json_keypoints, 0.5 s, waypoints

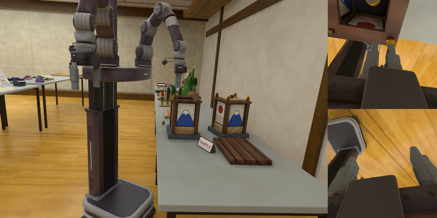R 240 -500 349, 0 0 -100, 0 -100 0, 94. L 387 52 322, 1 -1 -100, 48 -88 1, 16. Base. Camera 846 -1058 443, -43 88 -22, 89 45 5
{"right": {"points": [239.9, -500.8, 468.5, 239.6, -443.4, 348.7, 239.6, -557.4, 348.3]}, "left": {"points": [385.8, 52.9, 442.2, 395.6, 36.1, 322.4, 378.2, 67.8, 322.0]}, "base": [0.0, 0.0, 0.000]}

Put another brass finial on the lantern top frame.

{"right": {"points": [239.4, -500.1, 468.8, 239.2, -442.9, 348.9, 239.2, -556.9, 348.7]}, "left": {"points": [362.5, 167.7, 423.0, 376.2, 141.9, 303.2, 351.4, 193.4, 302.9]}, "base": [-0.1, 0.0, 0.000]}
